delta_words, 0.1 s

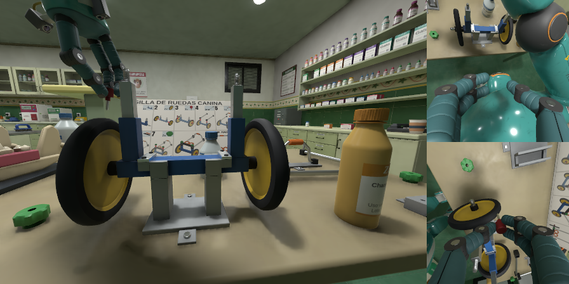R -195 -58 268, 16 98 13, 2 -14 99, 7, tips 0 -10 146, 12 13 146, -12 14 147. L -90 -222 -30, 34 86 38, 94 -33 -9, 26, tips 0 22 145, 12 -21 146, -12 -21 146. Base. Head -8 9. Camera 1077, 0 15 99, 100 0 0

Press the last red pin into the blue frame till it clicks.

R left 8 down 17 near 16 ccw 7 tipright 3 close 7t500508497i500494498m500492497 L right 0 open 1t500500500i500500500m500500500 B500500500
